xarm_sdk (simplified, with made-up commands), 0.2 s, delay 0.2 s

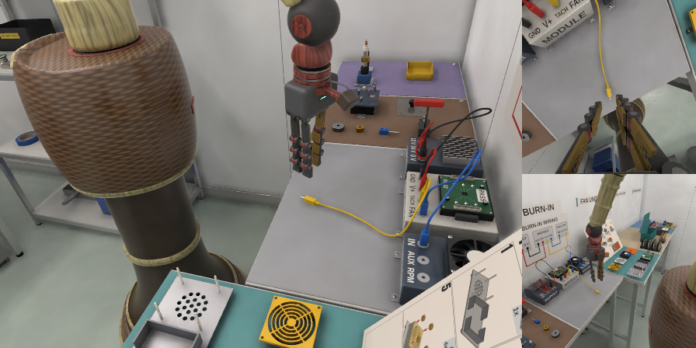R 457 -309 113, -4 5 -100, -78 -63 0, 29. Base. Camera 351 -932 541, 1 81 -58, 99 -8 -10
arm.set_servo_cartesian([457.4, -309.4, 112.6, -179.9, 3.8, -51.2])
arm.set_gripper_position(187)
base.move(0.0, 0.0, 0.0)

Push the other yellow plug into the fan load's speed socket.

arm.set_servo_cartesian([461.8, -315.2, 85.2, -179.8, 3.9, -50.7])
base.move(0.2, -0.1, 0.0)
